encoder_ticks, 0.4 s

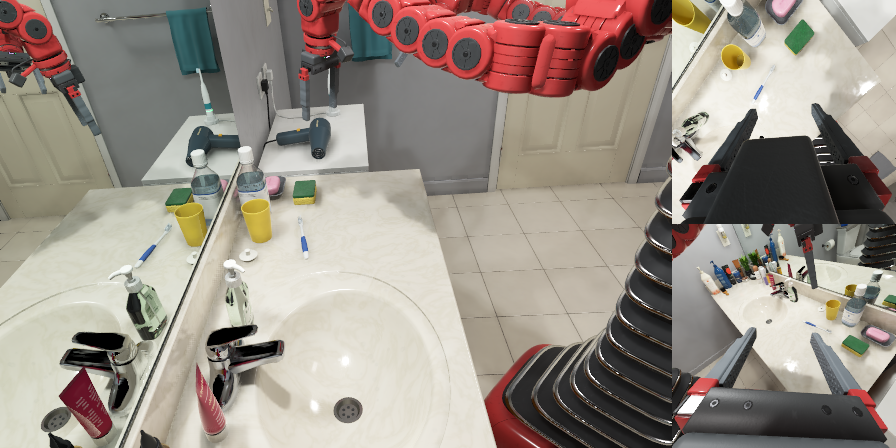R joints 49 23 -33 9 47 -35 129, 590 88 1214, -17 89 -43, 95 5 -29, 80. L joints 76 33 -35 7 10 -37 2, 645 364 1158, 15 -1 -99, 6 -100 1, 80. Torso joints 792. Camera -167 1049 1543, 63 -54 -56, -69 -72 -8
2605,2307,1675,2149,2581,1650,3520,80,2915,2422,1648,2125,2160,1629,2073,80,792

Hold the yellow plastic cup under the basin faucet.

2603,2305,1675,2151,2578,1649,3521,80,2860,2323,1636,2197,1854,1602,1990,80,792
